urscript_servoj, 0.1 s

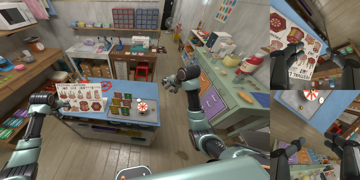R joints 23 20 118 21 -110 -20, 560 -306 392, 49 0 -87, 76 50 43, 45, tips 0 -32 145, 12 30 146, -12 30 146. L joints 17 31 94 19 -91 -58, 565 457 259, 33 21 -92, -53 85 0, 52, tips 0 35 146, 12 -34 147, -12 -34 147. Torso joints 891. Base. Camera 133 -12 853, 68 -10 -73, -15 -99 0
servoj([0.4085, 0.3462, 2.0578, 0.3635, -1.9178, -0.3496]) # right
rq_move(164) # right
set_thumb([0.000, -0.032, 0.145]) # right
set_index([0.012, 0.030, 0.146]) # right
set_middle([-0.012, 0.030, 0.146]) # right
servoj([0.3030, 0.5487, 1.6389, 0.3403, -1.5917, -1.0170]) # left
rq_move(150) # left
set_thumb([0.000, 0.035, 0.146]) # left
set_index([0.012, -0.034, 0.147]) # left
set_middle([-0.012, -0.034, 0.147]) # left
set_torso([0.891])
set_base([0.000, 0.000, 0.0000])

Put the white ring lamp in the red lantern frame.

servoj([0.4054, 0.3469, 2.0614, 0.3650, -1.9139, -0.3520]) # right
rq_move(163) # right
set_index([0.012, 0.031, 0.146]) # right
set_middle([-0.012, 0.031, 0.146]) # right
servoj([0.3029, 0.5495, 1.6381, 0.3413, -1.5910, -1.0170]) # left
rq_move(149) # left
set_index([0.012, -0.034, 0.146]) # left
set_middle([-0.012, -0.034, 0.146]) # left
set_base([-0.001, 0.009, -0.0482])
